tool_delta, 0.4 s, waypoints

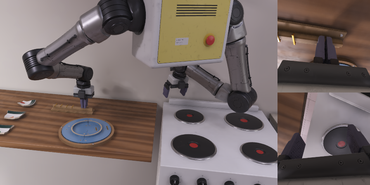R 215 564 1373, -11 98 18, 91 3 41, 94. L -250 638 1335, 0 100 0, 99 0 -11, 3. Base. Camera 678, 2 38 92, 100 -5 0

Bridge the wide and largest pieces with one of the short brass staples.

R500500500499500500500 L457513478500500531497 B500500500
